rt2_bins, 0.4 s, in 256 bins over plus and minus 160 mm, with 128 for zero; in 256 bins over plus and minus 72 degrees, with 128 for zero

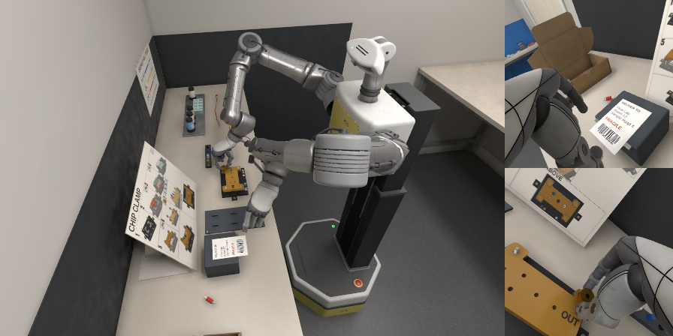R 585 -122 55, -1 1 -100, 100 6 -1, 7, tips 16 34 134, 17 68 135, 7 47 78, -11 44 70. L 524 278 163, 31 2 -95, -40 -90 -16, 34, tips 14 -16 125, 16 -86 127, 7 -47 80, -11 -43 71. Base. Camera 571 818 891, -9 -73 -67, -99 14 -2

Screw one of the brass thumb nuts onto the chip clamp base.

0 128 128 128 128 128 50 255 127 131 126 128 125 127 128 128 126 128 128 126 128 128 128 128 128 128 171 128 128 128 128 128 128 128 128 128 128 128 128 128 128 128
